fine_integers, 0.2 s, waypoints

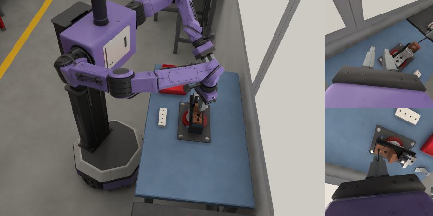R 587 -42 1069, 0 0 -100, -81 58 0, 4. L 537 205 1080, 76 -29 -58, -36 -93 0, 26. Base. Camera 761 -841 1980, -26 59 -76, 87 48 7
58654,-4166,106858,14326,-27927,41,437,53724,20541,107991,26049,-4828,13461,2564,0,0,0

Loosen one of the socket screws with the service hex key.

58738,-4294,106853,4537,-31114,-60,44,53728,20533,107988,26050,-4830,13455,2564,2,0,1
